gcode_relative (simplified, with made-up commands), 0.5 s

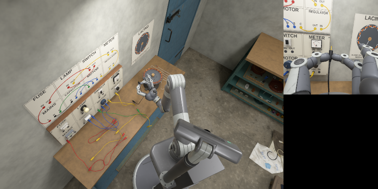R 666 35 1138, 86 45 23, 46 -89 2, 5, tips 0 -15 159, 30 95 176, 0 13 161, -30 94 176. Base. Camera -119 443 2381, 47 -26 -85, -38 -92 7

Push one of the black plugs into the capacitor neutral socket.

G91 G1 X-0.6 Y-0.3 Z99.9 A5.9 B-8.9 C2.5 S0.0
M100 (thumb) 0.0 -1.8 1.2
M100 (index) 0.0 -1.4 0.1
M100 (middle) 0.0 2.6 2.5
M100 (ring) 0.0 -1.0 0.0
